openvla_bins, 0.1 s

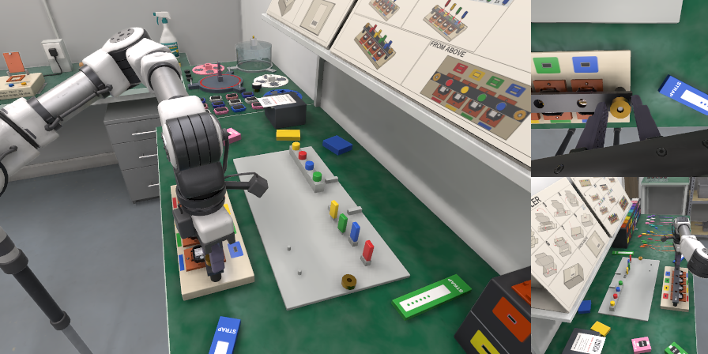R -89 133 543, 2 80 60, 48 52 -71, 33. Base. Camera 506, -2 -80 -59

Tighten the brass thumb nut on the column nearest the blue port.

129 128 128 127 93 103 76 128 128 128
